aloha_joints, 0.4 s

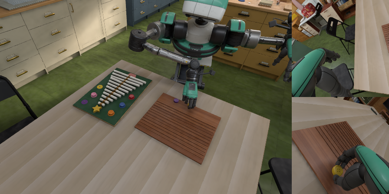R joints 114 25 -104 116 53 -75 92, 501 29 49, 0 1 -100, 99 12 0, 22, tips 15 27 124, 24 64 125, 6 64 125, -10 40 62, -21 39 56. L joints 116 86 -58 119 86 -99 40, 454 367 318, 0 0 -100, -98 -18 0, 96, tips 15 12 123, 21 -106 124, 4 -106 125, -13 -107 122, -28 -104 102. Torso joints 128. Base. Camera 1214 -52 760, -69 -17 -70, -26 97 2
[2.032, 1.503, -1.010, 2.072, 1.495, -1.725, 0.699, 1.00, 0.015, 0.012, 0.123, 0.021, -0.106, 0.124, 0.004, -0.106, 0.125, -0.013, -0.107, 0.122, -0.028, -0.104, 0.102, 1.986, 0.443, -1.823, 2.019, 0.923, -1.300, 1.613, 0.23, 0.015, 0.027, 0.124, 0.024, 0.064, 0.125, 0.006, 0.064, 0.125, -0.010, 0.040, 0.062, -0.021, 0.039, 0.056, 0.128, 0.000, 0.000, 0.000]

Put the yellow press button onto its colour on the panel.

[2.026, 1.507, -1.015, 2.076, 1.493, -1.718, 0.700, 1.00, 0.015, 0.012, 0.123, 0.021, -0.106, 0.124, 0.004, -0.106, 0.125, -0.013, -0.107, 0.122, -0.028, -0.104, 0.102, 2.052, 0.706, -1.834, 2.190, 0.951, -1.292, 1.549, 0.07, 0.018, 0.048, 0.118, 0.022, 0.051, 0.121, 0.006, 0.054, 0.121, -0.010, 0.041, 0.057, -0.021, 0.040, 0.052, 0.130, 0.000, 0.000, 0.000]
